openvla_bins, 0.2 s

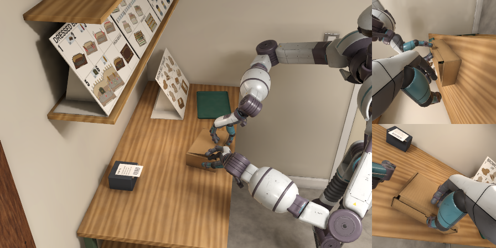R 180 83 1985, 0 81 58, -92 -23 31, 39, tips 21 28 153, 30 87 154, 6 87 154. L 99 165 1827, -75 21 63, -44 54 -71, 36, tips 22 -29 153, 30 -86 154, 6 -86 154. Base. Camera 2149, 0 -82 -57

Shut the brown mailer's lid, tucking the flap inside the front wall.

131 133 130 120 140 111 84 128 128 128 128 129 128 127 129 128 128 128 128 128 128 128 78 128 128 128 128 128 128 128 128 128 128 128 128
